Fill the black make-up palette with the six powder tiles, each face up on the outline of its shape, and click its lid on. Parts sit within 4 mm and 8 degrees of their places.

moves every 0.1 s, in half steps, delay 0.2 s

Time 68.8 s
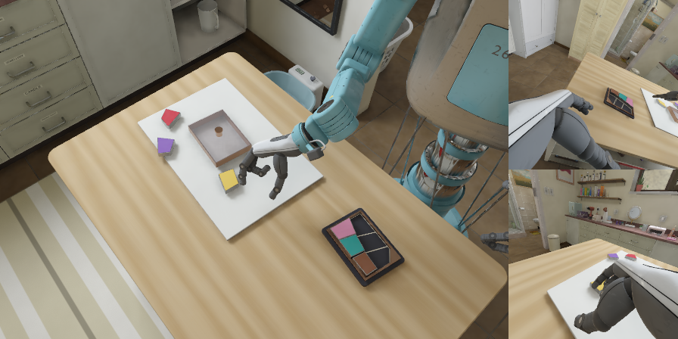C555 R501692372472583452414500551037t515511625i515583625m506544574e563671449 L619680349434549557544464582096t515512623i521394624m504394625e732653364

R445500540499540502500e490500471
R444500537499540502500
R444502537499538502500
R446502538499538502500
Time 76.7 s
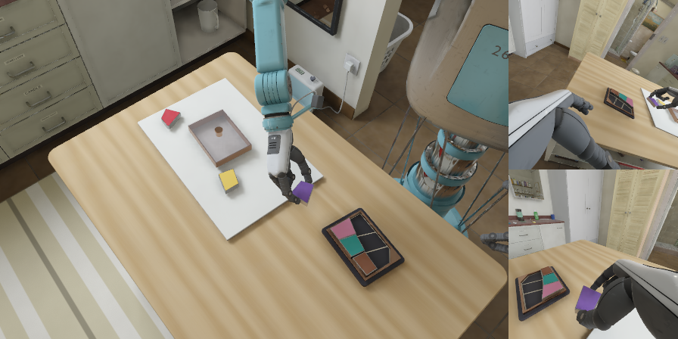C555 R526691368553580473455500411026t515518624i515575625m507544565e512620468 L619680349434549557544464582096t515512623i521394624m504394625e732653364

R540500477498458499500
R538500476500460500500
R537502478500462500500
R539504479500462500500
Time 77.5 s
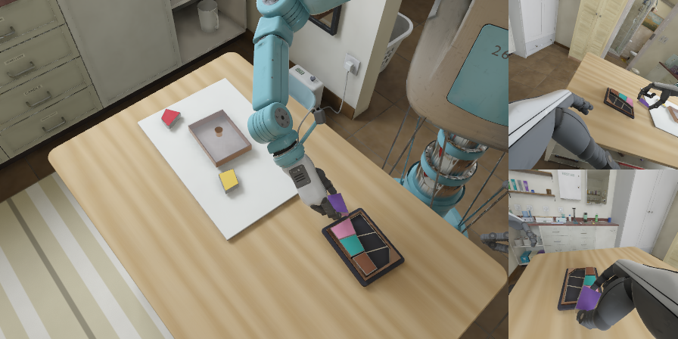C555 R543692361560580507512500401026t515518624i515575625m507544565e516637451 L619680349434549557544464582096t515512623i521394624m504394625e732653364

R552508472500470500500
R545514475499480502500
R533516483501490503500
R519514494
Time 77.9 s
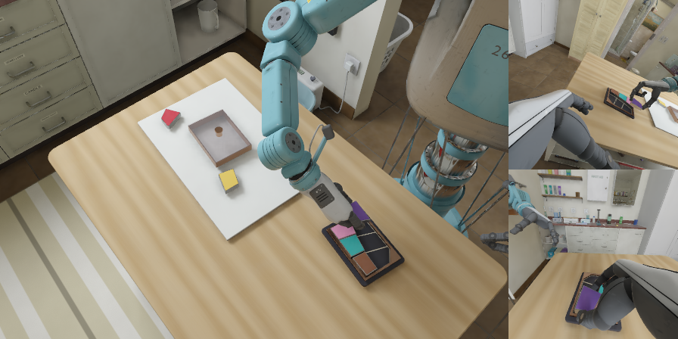C555 R553694355557579521535500406026t515518624i515575625m507544565e519643438 L619680349434549557544464582096t515512623i521394624m504394625e732653364

R505510498500500500500
R500506500
hold
hold
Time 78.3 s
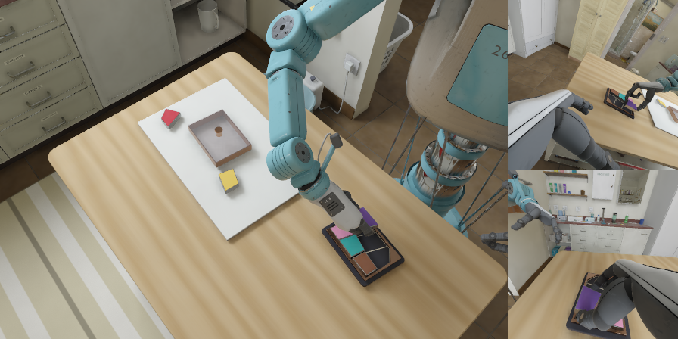C555 R557697354556580523538500407026t515518624i515575625m507544565e521645434 L619680349434549557544464582096t515512623i521394624m504394625e732653364

R500502500
R500504500
R498508499
R498510499498500499500
R500512500
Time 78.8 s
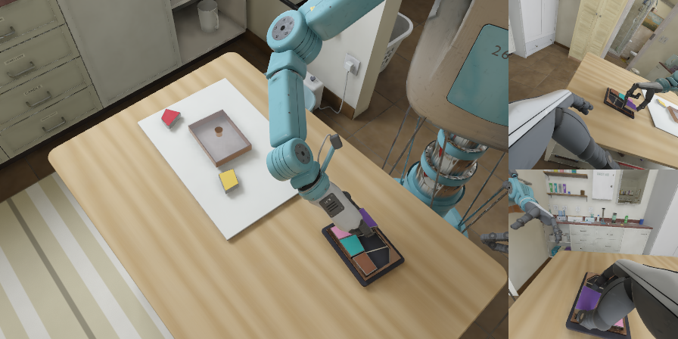C555 R557697354556580523538500407026t515518624i515575625m507544565e522645434 L619680349434549557544464582096t515512623i521394624m504394625e732653364

R502512501
R500512500
R500510500
R499506502
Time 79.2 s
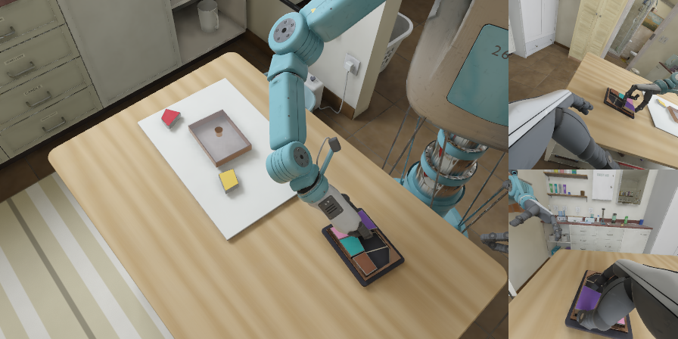C555 R557700354556580522538499407026t515518624i515575625m507544565e522646434 L619680349434549557544464582096t515512623i521394624m504394625e732653364

hold
R499502502
hold
hold
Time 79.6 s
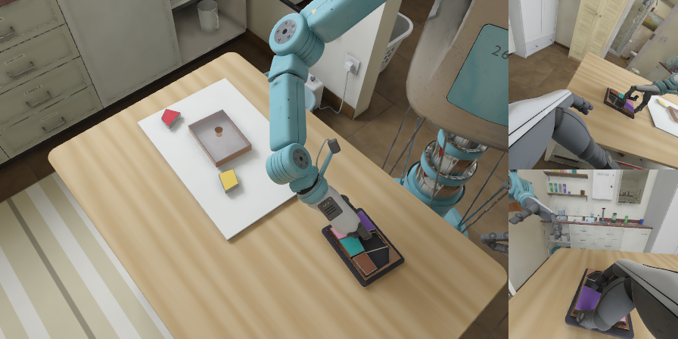C555 R557701354556580522538499407026t515518624i515575625m507544565e523647434 L619680349434549557544464582096t515512623i521394624m504394625e732653364

R500500500
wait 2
Rt500504500i500496500
Rt500501500i500499500
Rt500499500i500501500
Rt500498500i500501500
Rt500498500i500502500
Rt500498500i500502500
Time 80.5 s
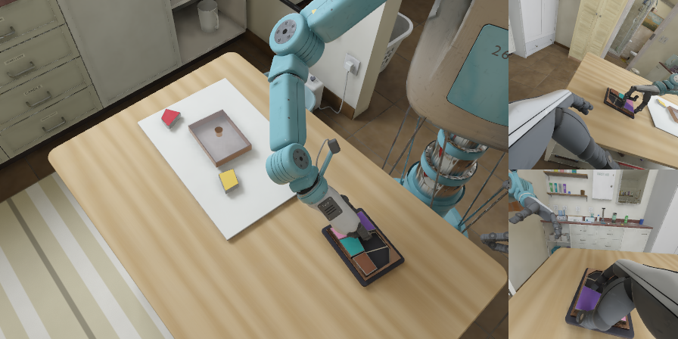C555 R557701354556580522538499407028t515517624i515576625m507544565e523647434 L619680349434549557544464582096t515512623i521394624m504394625e732653364

hold
Ri500502500m500500504
R500496500t500499500m500500506
R499482502m500500506
R489472508m500500505
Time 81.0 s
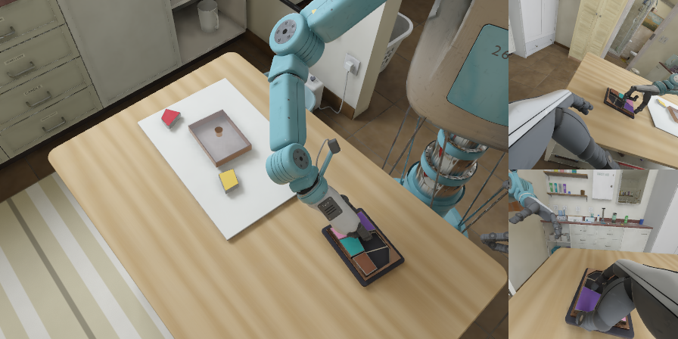C555 R557701354556580522538499407031t515515624i515578625m507544566e523647434 L619680349434549557544464582096t515512623i521394624m504394625e732653364

R471474524500504500500
R453480537500512500500
R439482548501522498500
R434486553501532498500m500500501
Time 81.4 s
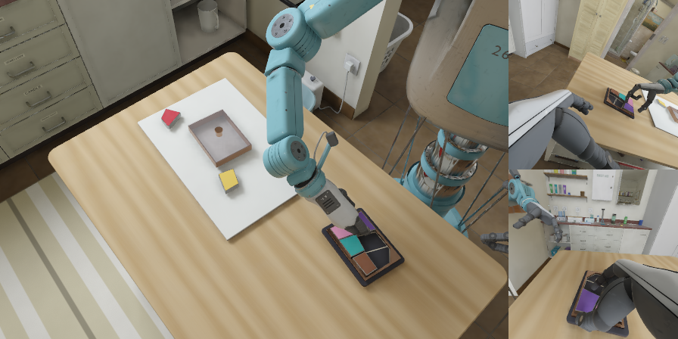C555 R554697356556580522537499407032t515514624i515579625m507543573e521644437 L619680349434549557544464582096t515512623i521394624m504394625e732653364

R440490551500536500500e479454581
R446492547500536500500
R447492545500538500500
R447494545500538500500
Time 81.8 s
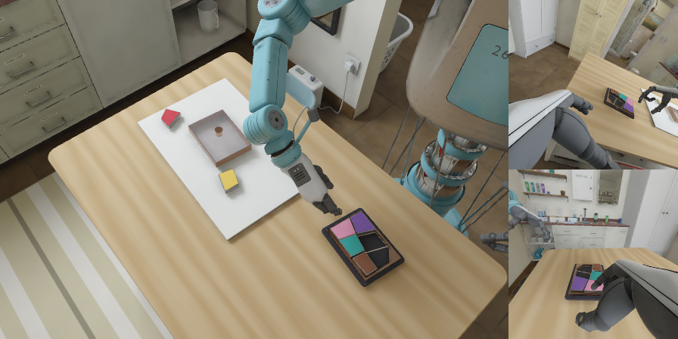C555 R540693368560580507513499401032t515514624i515579625m507543574e515634457 L619680349434549557544464582096t515512623i521394624m504394625e732653364

R447494545500538500500
R448494544500536500500
R448496544500536500500
R450498543500536500500
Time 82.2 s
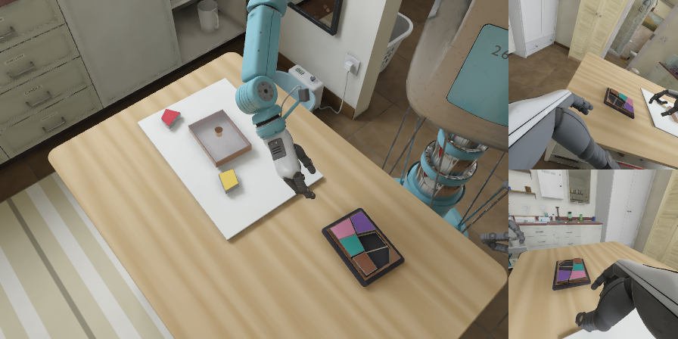C555 R530692375560580492488499401032t515514624i515579625m507543574e514625467 L619680349434549557544464582096t515512623i521394624m504394625e732653364

R457498537501530498500
R465498532501526498500i500499500e496454513
R468498529500524500500
R469498527502522501500
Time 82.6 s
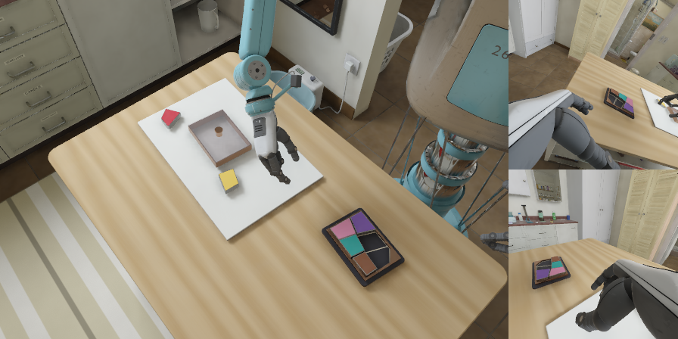C555 R519691383556580478464499407032t515514624i515579625m507543574e513614474 L619680349434549557544464582096t515512623i521394624m504394625e732653364

R472500526500520500500
R472500526500522500500
R465500532500526500500e526510542
R457498539500532500500e531510546
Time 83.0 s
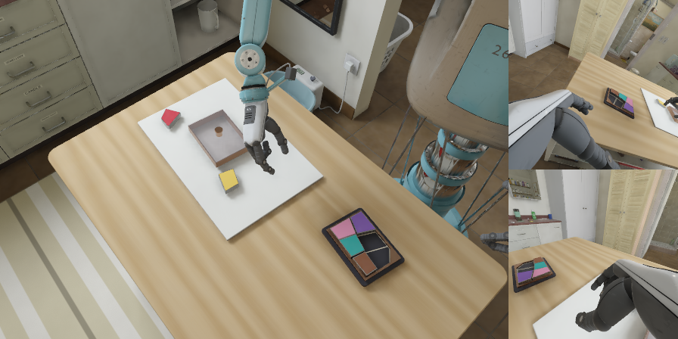C555 R512691389552580469449499414032t515514624i515578625m507543574e514608478 L619680349434549557544464582096t515512623i521394624m504394625e732653364

R450496543500536500500e532506544
R450496544500538500500e530502539
R455498538500534500500e525504530
R464500529500526500500e522506524
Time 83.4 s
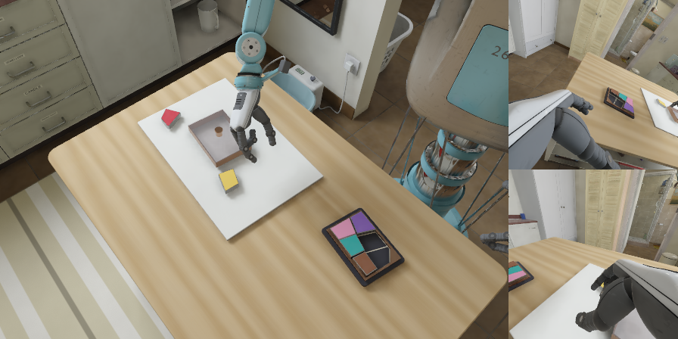C555 R503690396544580458431500427031t515514624i515578625m507543574e520609487 L619680349434549557544463582096t515512623i521394624m504394625e732654364

R471500524500522500500e516506517
R471500524500522500500e516504517
R470500525500522500500e522512519 Le498500499
R465498530500524500500
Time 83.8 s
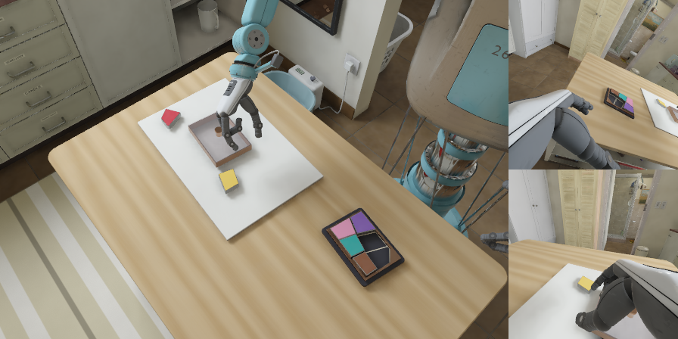C555 R494690402534580450418499443031t515514624i515578625m507543574e525611493 L619680349434549557544464582096t515512623i521394624m504394625e732653364

R462500533500530500500
R455502538501534498500
R451502541501536498500
R449502542502538501500
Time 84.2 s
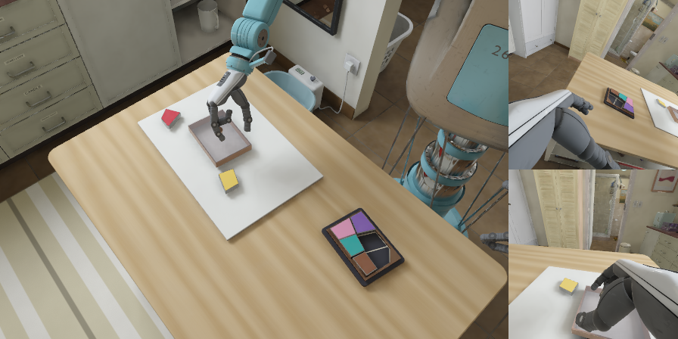C555 R487689408524580445409499459031t515514624i515578625m507543574e533618498 L619680349434549557544464582096t515512623i521394624m504394625e732653364

R449502540502538501500
R449502540500538500500
R448502539500538500500
R449504537500538500500
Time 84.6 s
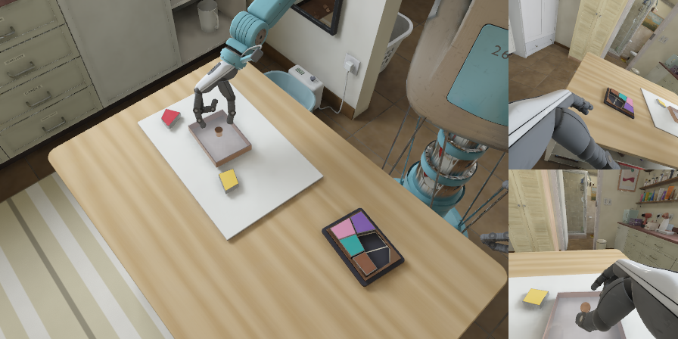C555 R476690417509580441401500486031t515514624i515578625m507543574e544632499 L619680349434549557544464582096t515512623i521394624m504394625e732653364

R449504537499538502500
R446506538501538503500
R443508539502534501500
R441512538500528500500e482516473
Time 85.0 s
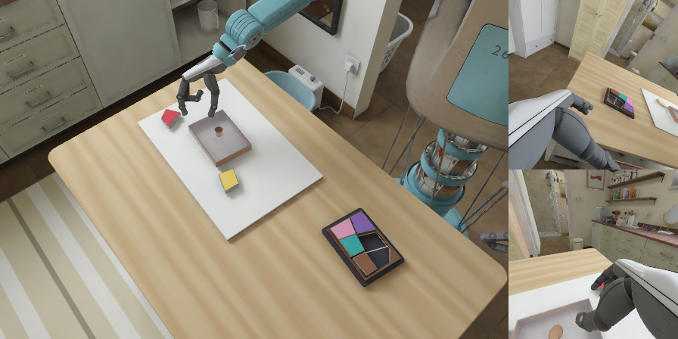C555 R464691425492580440401500514031t515514624i515578625m507543574e550643494 L619680349434549557544464582096t515512623i521394624m504394625e732653364

R443514535500520500500e475504479
R453516524502512501500
R467516513
R485512504
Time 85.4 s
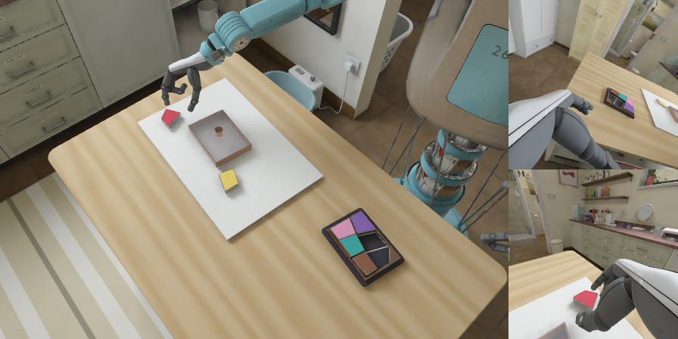C555 R451693433480580443406500534031t515514624i515578625m507543574e548648488 L619680349434549557544464582096t515512623i521394624m504394625e732653364

R496506500
R498502499
R498502499
hold
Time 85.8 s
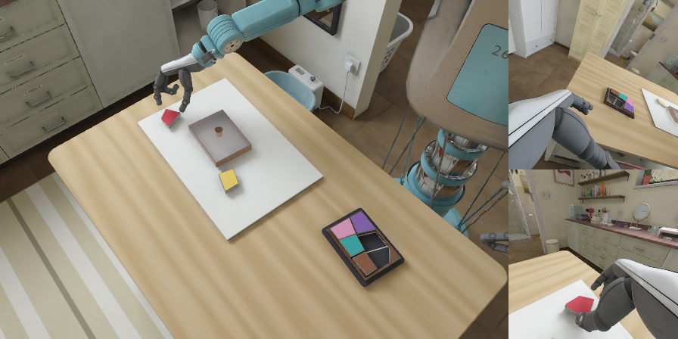C555 R447695435478580444407500536031t515514624i515578625m507543574e545648486 L619680349434549557544464582096t515512623i521394624m504394625e732653364

hold
R498510490
R495518482
R494522484
